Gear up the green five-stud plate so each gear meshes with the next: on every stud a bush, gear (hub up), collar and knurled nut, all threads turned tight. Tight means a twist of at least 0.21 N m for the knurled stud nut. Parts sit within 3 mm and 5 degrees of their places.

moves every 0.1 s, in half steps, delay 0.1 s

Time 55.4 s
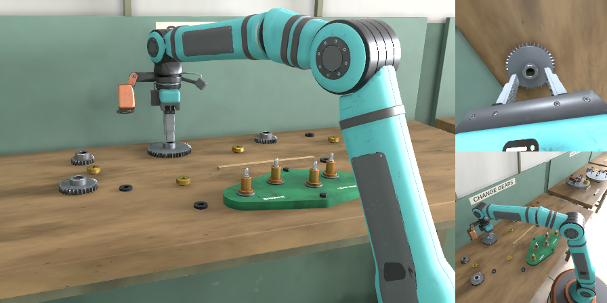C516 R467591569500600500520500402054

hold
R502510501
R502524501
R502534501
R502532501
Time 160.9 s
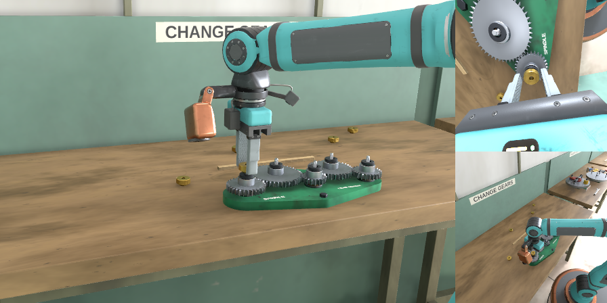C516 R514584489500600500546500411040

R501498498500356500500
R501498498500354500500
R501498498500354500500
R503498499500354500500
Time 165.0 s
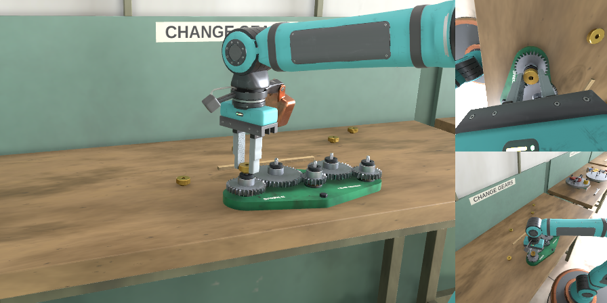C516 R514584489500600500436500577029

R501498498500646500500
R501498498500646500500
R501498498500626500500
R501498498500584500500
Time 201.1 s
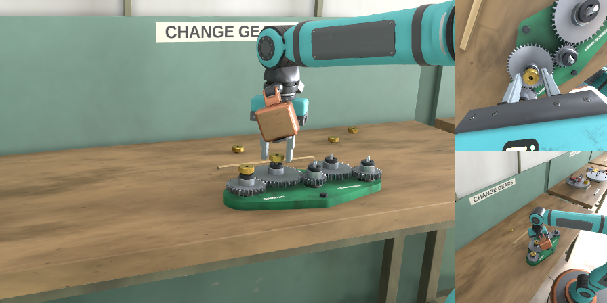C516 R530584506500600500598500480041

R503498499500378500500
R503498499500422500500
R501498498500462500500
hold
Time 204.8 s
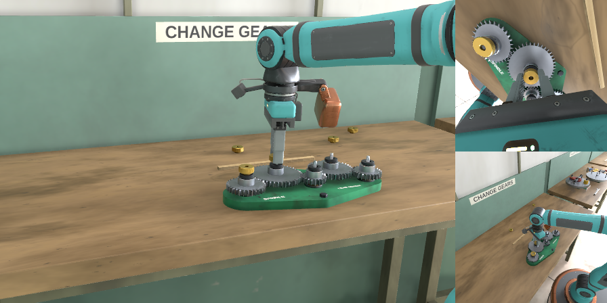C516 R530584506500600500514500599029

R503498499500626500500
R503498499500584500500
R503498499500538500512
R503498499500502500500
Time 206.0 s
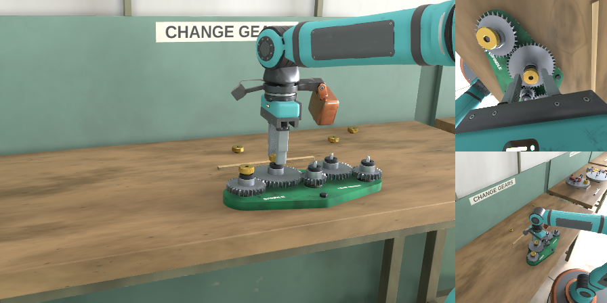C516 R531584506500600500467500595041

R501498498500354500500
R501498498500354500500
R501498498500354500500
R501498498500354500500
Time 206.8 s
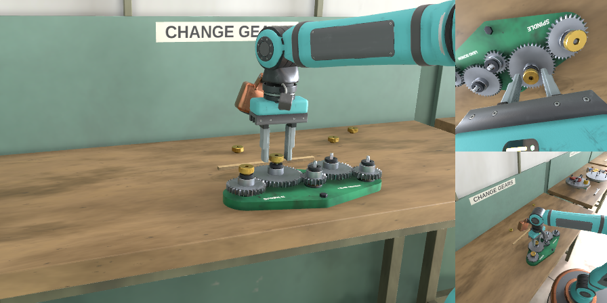C516 R530584506501600500407500463041

R503498499500354500500
R500498500500354500500
R500498500500354500500
R501498498499354502500
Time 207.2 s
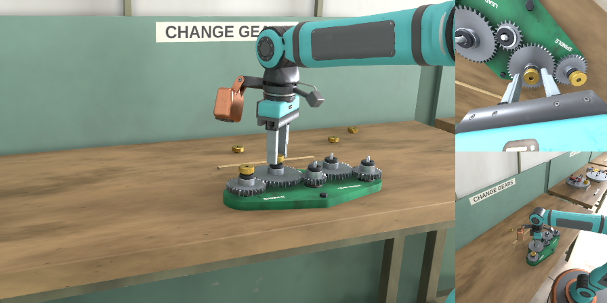C516 R530584506500600500462500408041

R501498498499354502500
R501498498500354500500
R501498498500354500500
R501498498500354500500
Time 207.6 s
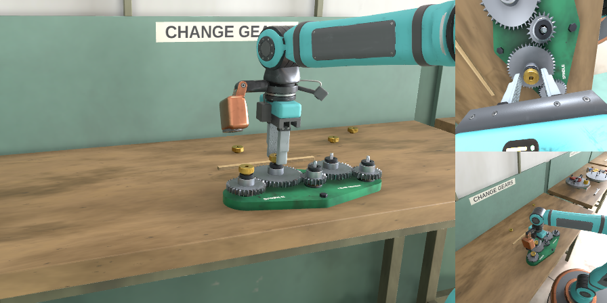C516 R530584506500600500540500409041

R501498498500354500500
R501498498500354500500
R503498499500354500500
R503498499500356500500
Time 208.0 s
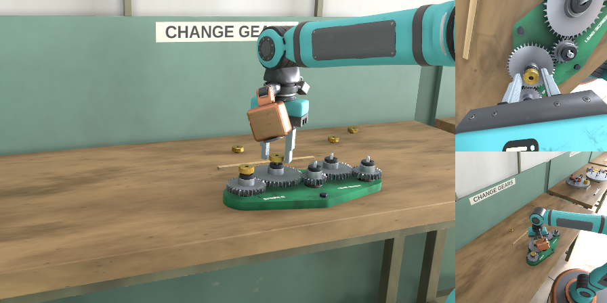C516 R530584506499600500594501466041

R501498498501358498500
R501498498501390498500
hold
R501498498500470500500
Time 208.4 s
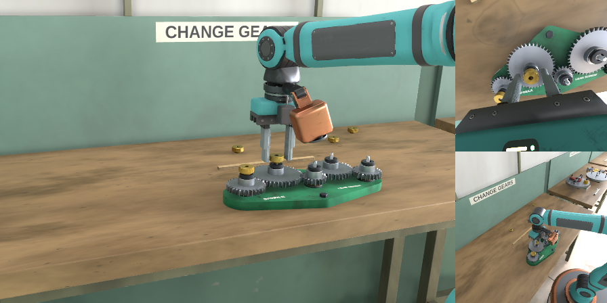C516 R530584506500600500594500535041

R501498498500490500500
hold
hold
R501498498500512500460
R501498498500528500500
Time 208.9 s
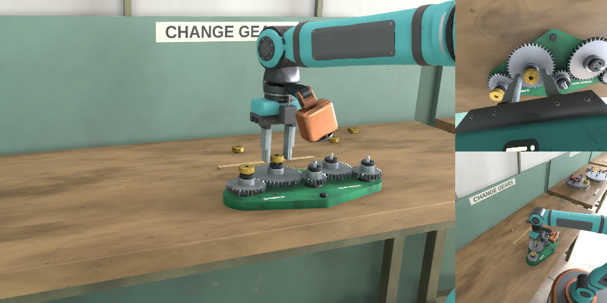C516 R530584506500600500590500543041

R501498498500564500500
R502500501500600500500
R502500501500628500500
R502498501500640500500
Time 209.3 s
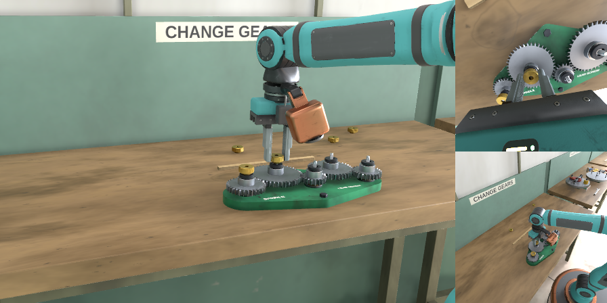C516 R530584505500600500600500507029

R502498501500644500500
R503498499500646500500
R503498499500646500500
R503498499500646500500
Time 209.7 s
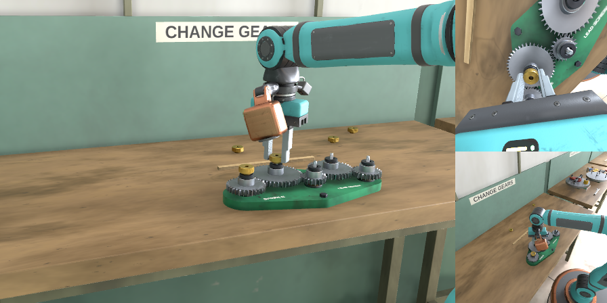C516 R530584505500600500581500442029

R503498499500646500500
R503498499500646500500
R503498499500646500500
R503498499500646500500
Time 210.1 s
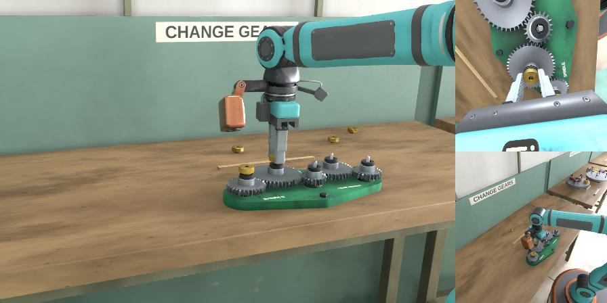C516 R530584506500600500505500400029

R503500499500646500500
R503498499500646500500
R503498499500648500500
R503498499500648500500
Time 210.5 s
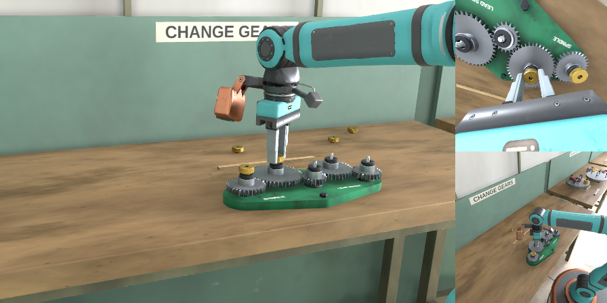C516 R530584506500600500439500421029

R503500499500646500500
R503500499500646500500
R503498499500646500500
R503498499500646500500
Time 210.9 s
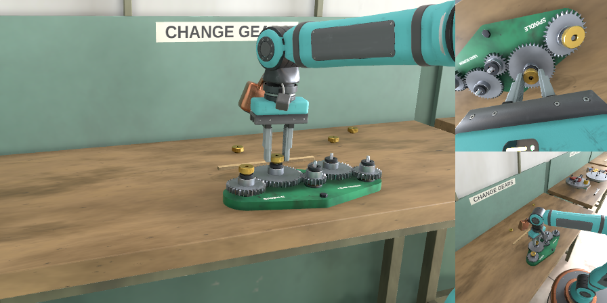C516 R530584506500600500400500500029

R503500499500646500500
R501500498500646500500
R501500498500646500500
R501498498500646500500
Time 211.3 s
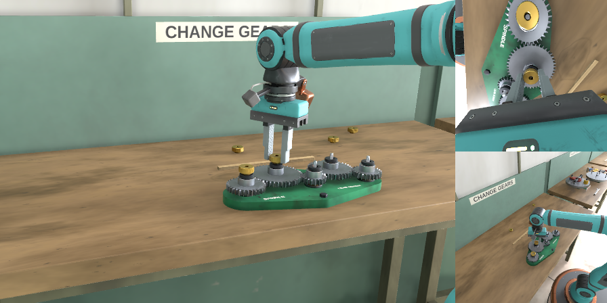C516 R530584506500600500431500572029

R501498498500646500500
R501498498500646500500
R501498498500646500500
R501498498500646500500
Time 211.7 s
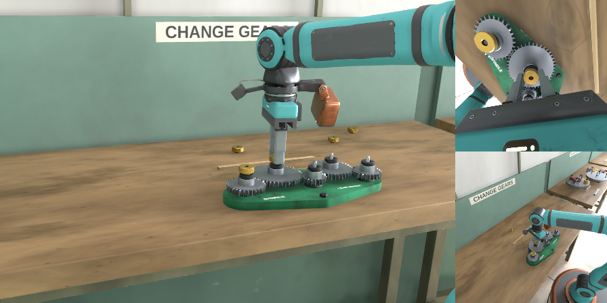C516 R530584506500600500504500600029

R503498499500626500500
R503498499500584500500
R503498499500538500511
R501498498500502500500
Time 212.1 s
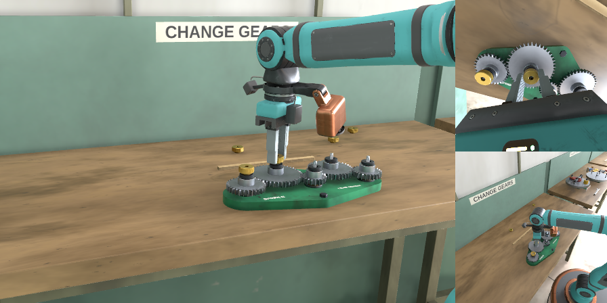C516 R530584506500600500560500580029

R501498498500464500500
R500498500500422500500
R500498500500386500500
R501500498500366500500
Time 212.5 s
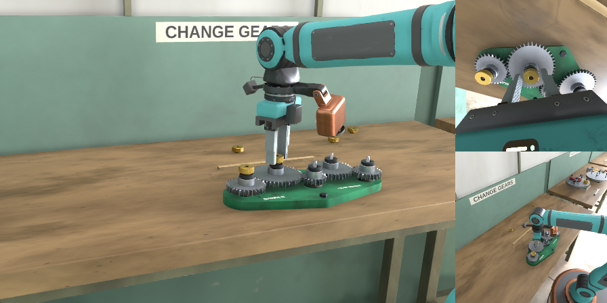C516 R530584506500600500550500587040

R501500498500358500500
R501498498500356500500
R501498498500354500500
R501498498502354501500
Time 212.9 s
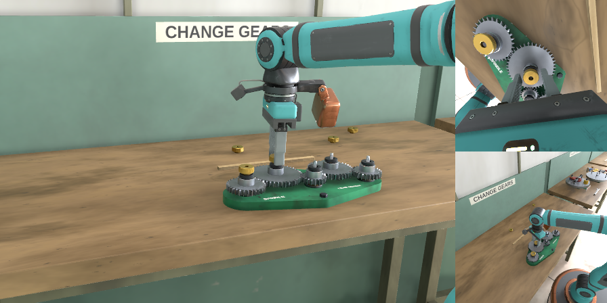C516 R530584506500600499468501595040

R501498498502354501500
R503498499502354501500
R503498499500354500500
R503498499500354500500
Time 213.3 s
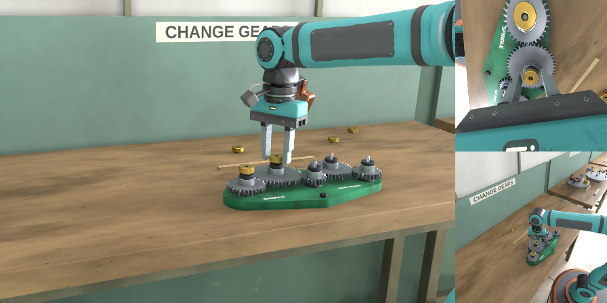C516 R530584506500600500414500551040

R501498498500354500500
R501498498500354500500
R501498498499354502500
R501498498499354502500
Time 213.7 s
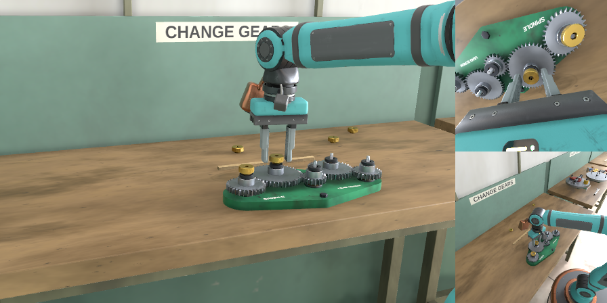C516 R530584506501600500404501473040

R501498498499354502500
R501498498500354500500
R501498498500354500500
R503498499500354500500
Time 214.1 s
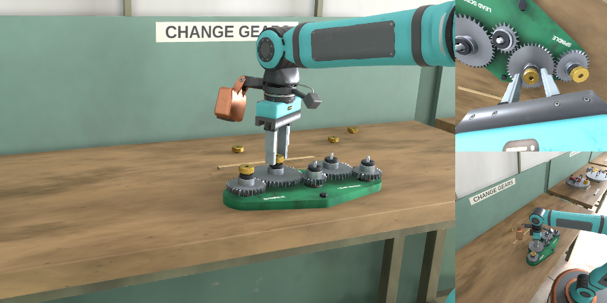C516 R530584506500600500462500408040

R503498499500354500500
R503498499500354500500
R501498498500354500500
R501498498500354500500
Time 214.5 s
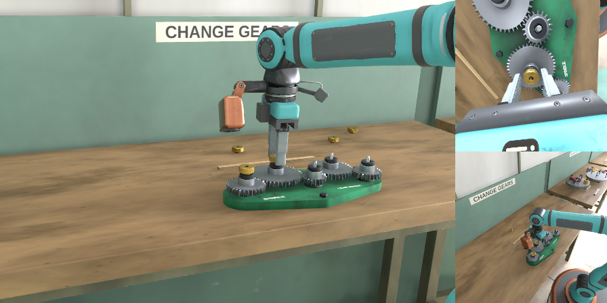C516 R530584506500600500531500405040

R501498498500354500500
R501498498498354499500
R501498498498354499500
R500498500500356500500
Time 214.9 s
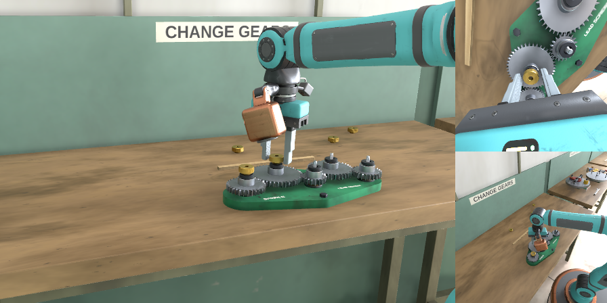C516 R530584505499600500590501456040

R500498500500358500500
R501498498500390500500
R501498498501434498500
hold
